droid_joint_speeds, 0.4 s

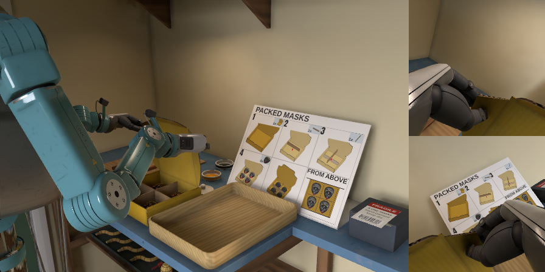R joints 12 24 -34 107 -23 -45 125, 538 -131 207, 65 63 -42, 70 -71 1, 0, tips 13 39 123, 24 50 125, 6 55 126. L joints 10 18 -29 107 -21 -42 116, 538 123 206, 64 -64 -43, -71 -70 -1, 0, tips 14 -40 123, 23 -52 124, 7 -56 127. Torso joints 407. Base. Camera -192 -974 571, 64 71 -29, 73 -68 -3

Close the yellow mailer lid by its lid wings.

[-0.13, -0.38, -0.10, 0.01, -0.69, -0.47, 0.30, 1.00, 0.000, 0.000, 0.000, 0.000, 0.000, 0.000, 0.000, -0.003, -0.004, -0.12, -0.34, -0.14, 0.01, -0.77, -0.42, 0.41, 1.00, -0.001, 0.002, 0.001, 0.000, 0.003, 0.000, -0.001, 0.004, -0.003, -0.001, 0.000, 0.000, 0.000]
